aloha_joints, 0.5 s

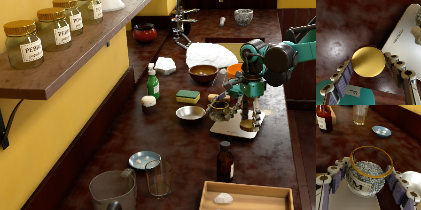R joints 24 24 144 66 83 93, 552 -156 77, 48 78 -40, 85 -53 0, 73. L joints -30 10 110 0 90 57, 437 -54 102, 0 0 -100, 46 -89 0, 65. Torso joints 75. Camera 449 1218 789, 21 -87 -44, -98 -21 -6
[-0.520, 0.168, 1.918, -0.003, 1.571, 1.002, 0.56, 0.416, 0.411, 2.514, 1.152, 1.441, 1.623, 0.63, 0.075]

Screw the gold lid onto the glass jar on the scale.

[-0.629, 0.332, 1.749, 0.004, 1.573, 1.935, 0.48, 0.552, 0.430, 2.676, 1.151, 1.593, 1.565, 0.54, 0.075]
